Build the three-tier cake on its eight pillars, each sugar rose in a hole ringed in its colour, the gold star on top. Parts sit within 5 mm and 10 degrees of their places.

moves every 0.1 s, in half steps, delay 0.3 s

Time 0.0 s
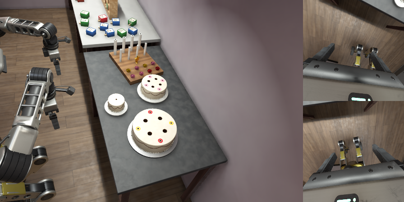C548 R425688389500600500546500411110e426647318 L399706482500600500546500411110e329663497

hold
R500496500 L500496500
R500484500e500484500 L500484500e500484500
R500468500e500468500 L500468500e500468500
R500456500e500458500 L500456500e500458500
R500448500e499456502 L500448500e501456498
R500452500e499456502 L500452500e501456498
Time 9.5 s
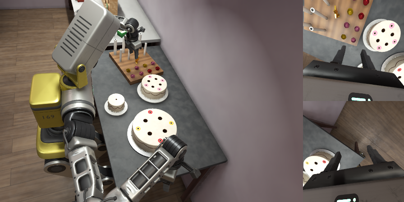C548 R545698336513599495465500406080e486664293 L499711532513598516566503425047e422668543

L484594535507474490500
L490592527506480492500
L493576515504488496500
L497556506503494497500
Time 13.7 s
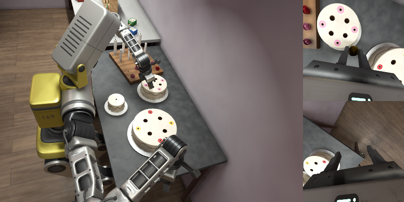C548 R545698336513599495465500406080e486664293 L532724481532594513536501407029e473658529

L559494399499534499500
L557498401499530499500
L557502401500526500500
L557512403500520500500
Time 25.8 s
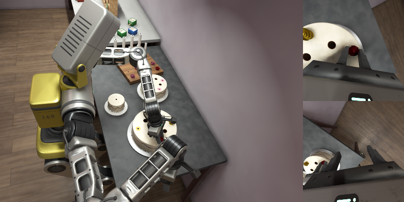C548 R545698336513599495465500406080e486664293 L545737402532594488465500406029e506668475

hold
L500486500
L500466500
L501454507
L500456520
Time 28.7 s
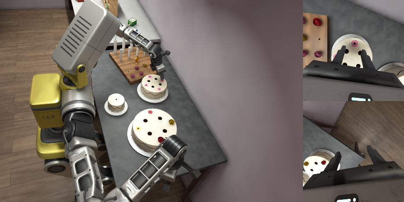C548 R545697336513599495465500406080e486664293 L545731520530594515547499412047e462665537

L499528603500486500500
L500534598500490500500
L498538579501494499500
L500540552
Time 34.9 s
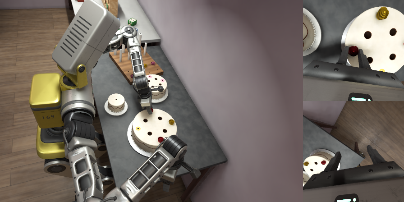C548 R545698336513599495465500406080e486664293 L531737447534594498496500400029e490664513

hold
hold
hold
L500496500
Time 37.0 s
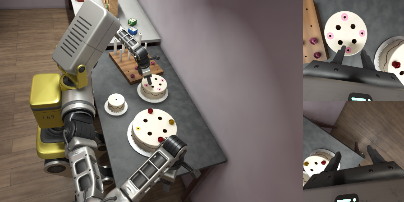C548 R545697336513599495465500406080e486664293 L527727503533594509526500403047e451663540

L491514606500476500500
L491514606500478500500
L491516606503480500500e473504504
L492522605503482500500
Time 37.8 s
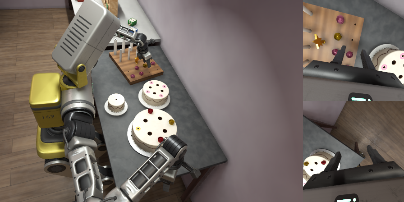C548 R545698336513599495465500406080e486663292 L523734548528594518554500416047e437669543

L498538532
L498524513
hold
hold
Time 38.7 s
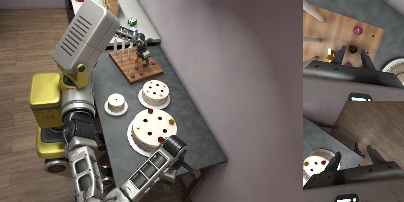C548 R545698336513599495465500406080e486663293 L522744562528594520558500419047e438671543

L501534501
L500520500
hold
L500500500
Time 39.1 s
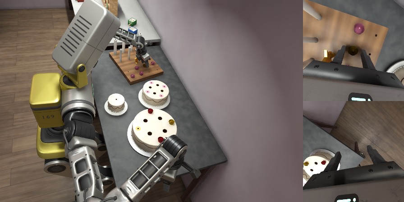C548 R545697336513599495465500406080e486663293 L522751562527594520558500419047e441673543

L500500500500500500480
hold
hold
hold
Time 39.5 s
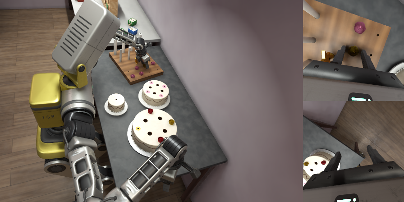C548 R545698336513599495465500406080e486663293 L522752562528594520558500419030e441673543

L500496500
L500478500
L500456500
L500442500
L500440494e486482500
L499448470
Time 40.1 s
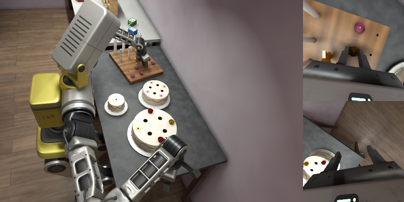C548 R545698336513599495465500406080e486663293 L522749562528594520558500419029e439672543

L498460441500502500500
L496470415500508500500
L496472398500512500500
L495476388500518500500
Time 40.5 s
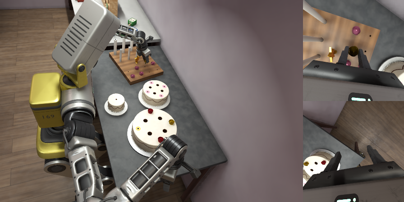C548 R545698336513599495465500406080e486663292 L522737556528594519558500418029e436669543

L497480387500522500500
L497482387500526500500e518484496
L497482384500528500500e523484498
L497482384499532501500e530486496
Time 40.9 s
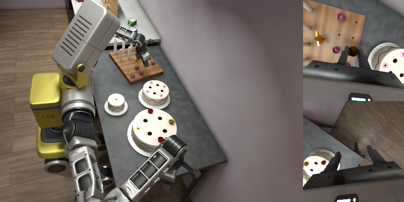C548 R545698336513599495465500406080e486663292 L521732536530594517549500413029e436669543

L495486385499536501500e538488494
L495486385500536500500e543482492
L497486384500538500500
L497488384499538501500
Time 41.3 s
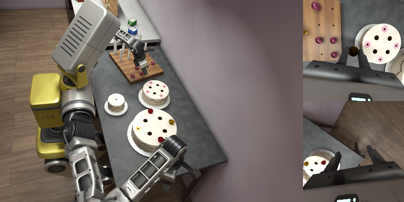C548 R545697336513599495465500406080e486664293 L520728512533594510529500404029e442665542

L495488383497538500500
L494488384499538499500
L494490384500538500500e576474466
L494492384499538501500e582474452
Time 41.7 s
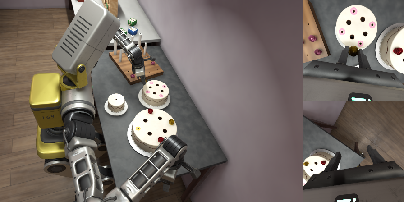C548 R545698336513599495465500406080e486664293 L519725487534594501502501400029e455661539

L494492384499536501500e582478446
L494494384499532499500e582484438
L494498384499528499500
L494500384500524500500
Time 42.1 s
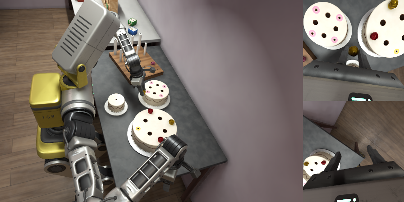C548 R545698336513599495465500406080e486664293 L518723462533594492474500403029e472656529

L494504387499522501500
L494512390499518501500
L496522398500512500500
L497530425499506499500e541510427
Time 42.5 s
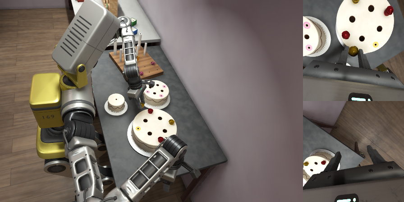C548 R545698336513599495465500406080e486664293 L517723437531594485455501411029e489655512

L497534456499504499500
L497522483
L500508494
hold
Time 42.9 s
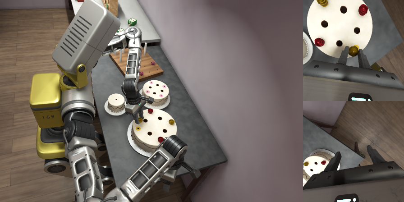C548 R545698336513599495465500406080e486664293 L516728419529594483449500414029e499657497

hold
L500504503
L499510504
L499518504
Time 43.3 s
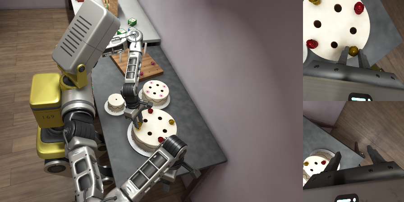C548 R545697336513599495465500406080e486664293 L516730417529594482448500415029e499658496

L499524501
L500528500
L500530500
L500522500
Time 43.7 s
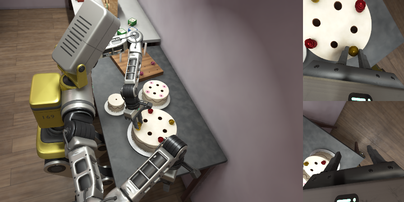C548 R545697336513599495465500406080e486664293 L515733418529594482448500415029e499660496

hold
hold
L500502500
L500502500500500500513
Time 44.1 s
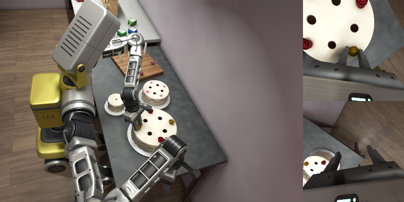C548 R545698336513599495465500406080e486664293 L516737418530594482448500415029e500662496

hold
hold
hold
L500496500
L500476500
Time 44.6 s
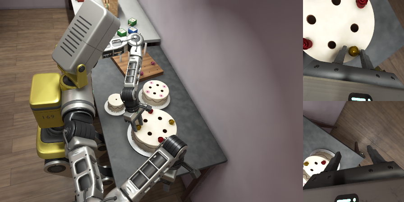C548 R545698336513599495465500406080e486664293 L516737418530594482448500415042e500662496

L500458503
L501452516
L502456534500498500500
L503464564500494500500
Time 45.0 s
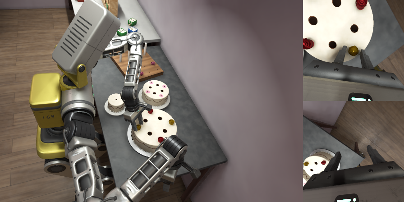C548 R545698336513599495465500406080e486664293 L515733418530594482448500415042e499660497

L501474591500492503496
L499478606500488503500
L495482610500484503500
L494484612501478501500e416496583
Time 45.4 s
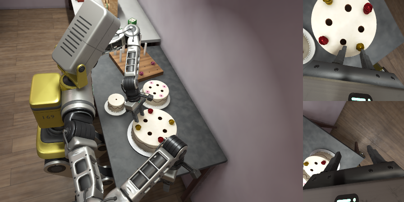C548 R545698336513599495465500406080e486664293 L516725430530594483451500413040e492655509

L489486613500474503500e408496575
L488484612500470503500
L485486611500468503500
L484488613500466503500
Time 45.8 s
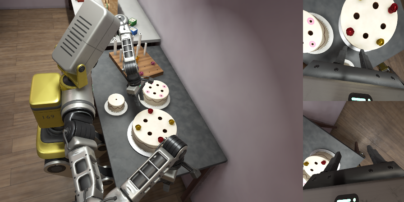C548 R545698336513599495465500406080e486664293 L515721454531594487465499406038e473655528

L481488613500462503500
L480488609501460504500
L478490604500462506500
L478490601499462504500
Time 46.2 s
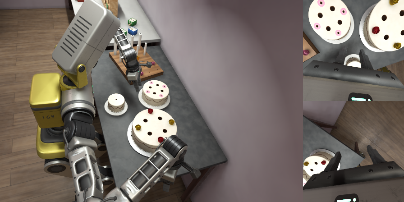C548 R545698336513599495465500406080e486664293 L511718478531595494489497401038e451659539

L477492600500462503500
L474492597501460504500
L473492596501460504500
L471492597500462503500
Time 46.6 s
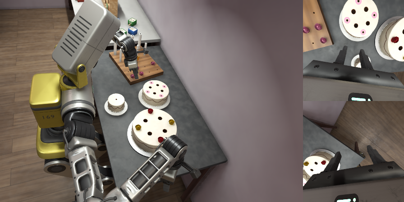C548 R545697336513599495465500406080e486664293 L506716500529596501517496402038e433666543

L468492597500462503500
L467492598500462506500
L464494598500462506500
L461496601500462503500
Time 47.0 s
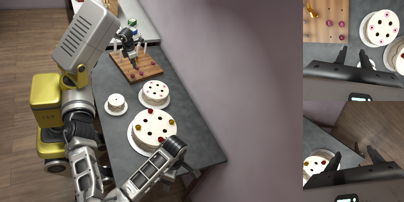C548 R545697336513599495465500406080e486664293 L500715520525596509545497411038e420671543

L457496602500462503500e463524488
L456496604500464503500e470522490
L454496602500466503500e478518491
L451498602500468503500e478516491
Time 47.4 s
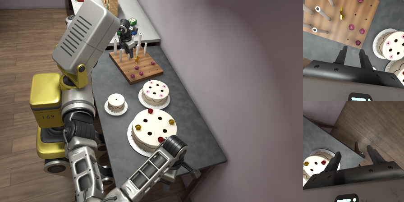C548 R545698336513599495465500406080e486664293 L491713542519597514568497426038e411676541

L449502602501472504500
L446504599501476504500
L446508597500480503500
L444514592501484501500
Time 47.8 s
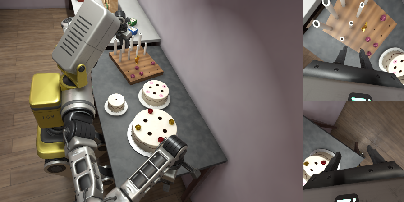C548 R545697336513599495465500406080e486663293 L481713564513598517583499444038e406679539

L446522585501488501500
L461528563
L475532538e494508497
L488522517e499512499
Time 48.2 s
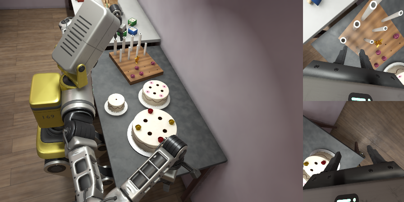C548 R545698336513599495465500406080e486663293 L469716583509598518589500455038e404680538

Le500504500
hold
hold
L501500499500498500500
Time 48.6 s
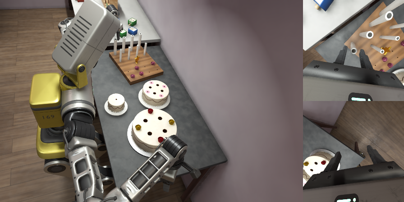C548 R545697336513599495465500406080e486664293 L466721589509598519590500455038e403681537

hold
L501506499500500500500
L501518499
L501530499
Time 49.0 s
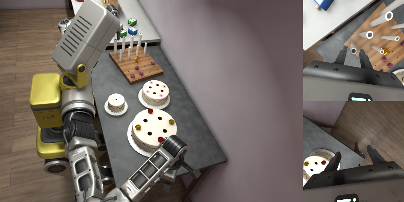C548 R545697336513599495465500406080e486664293 L466720588509598519590500456038e403681537

L503534500
L503532500
L500530500
L499522499
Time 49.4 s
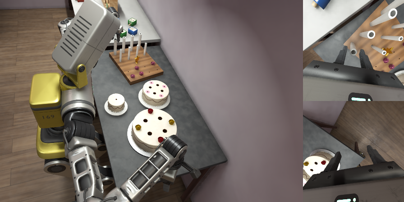C548 R545698336513599495465500406080e486664293 L466726588509598519590500456038e402681537

L500510500
hold
hold
L500500500500500500474
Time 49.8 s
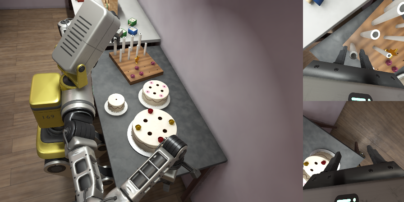C548 R545697336513599495465500406080e486664293 L466730588509598519590500456038e402681537

hold
hold
hold
L500496500
L500478500
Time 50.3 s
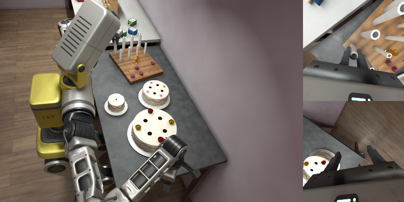C548 R545698336513599495465500406080e486664293 L466730588509598519590500456020e402681537

L500456500
L500442500e508504503
L501434499
L510424496
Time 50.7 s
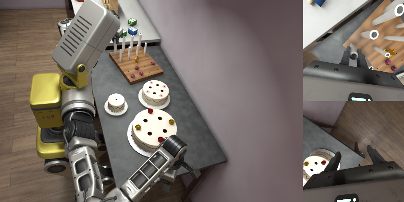C548 R545698336513599495465500406080e486664293 L466724588509598519590500456020e402680537

L523416489500502500500
L544418477500506500500
L563424464500508500500
L577436453500510500500
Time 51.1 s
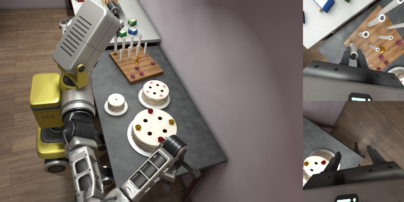C548 R545697336513599495465500406080e486664293 L469710587509598519589500455020e406679539

L583448445500512500500
L585460441500514500500
L585468435500518500500
L585474429500520500500
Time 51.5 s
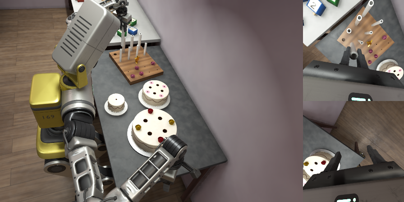C548 R545697336513599495465500406080e486664293 L484696578511598518586500449020e417671542

L583478425500520500500e555464500
L581482422499522499500
L576484421499524499500
L575490417500526500500
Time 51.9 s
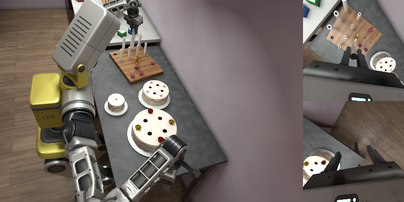C548 R545698336513599495465500406080e486664293 L502690563512598517578501438020e429664543

L572492414500528500500
L570496411499528499500
L567496408499528499500e558474483
L563498406500528500500e558474480
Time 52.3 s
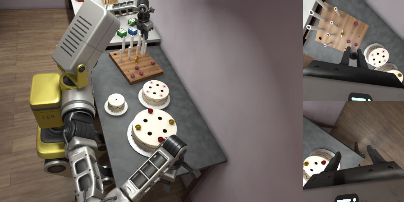C548 R545698336513599495465500406080e486664293 L518687545515598514565501424020e442658541

L560498404500530500500e561480477
L556502402500530500500e561484474
L553504402499530499500e559484471
L550506399499530499500e559486469
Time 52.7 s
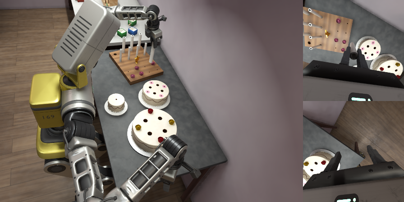C548 R545697336513599495465500406080e486664293 L531687525518598510548501412020e454653537

L544506396500528500500e560488464
L542508393500528500500e559488460
L537508395500528500500
L533510393499528499500
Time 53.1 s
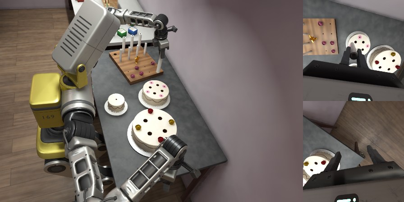C548 R545697336513599495465500406080e486663293 L542688504520598506528500404020e467650530

L529510392499526499500
L526512392500524500500
L522514390500524500500
L519516390499522499500
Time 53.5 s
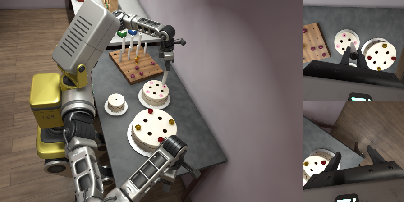C548 R545698336513599495465500406080e486664293 L549690481521598502508500400020e480649520

L516516390499520499500e545496437
L511518390500518500500
L505520390500516500500
L501522391500514500500
